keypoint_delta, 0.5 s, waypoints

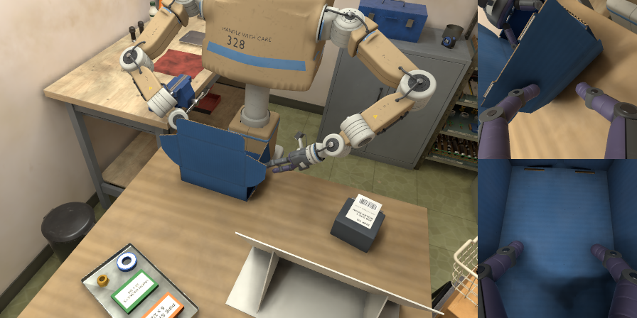R -39 869 874, 58 79 -23, -36 0 -93, 83, tips 0 -50 146, 0 50 147. L 138 791 809, -73 64 21, 66 60 45, 44, tips 0 31 146, 0 -30 147. Base. Camera 887, 3 68 73, 100 -4 0

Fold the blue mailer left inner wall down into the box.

R500503499502500507499502498t500500500i500504500 L467505508507515467502489538t500500500i500499500 B500500500
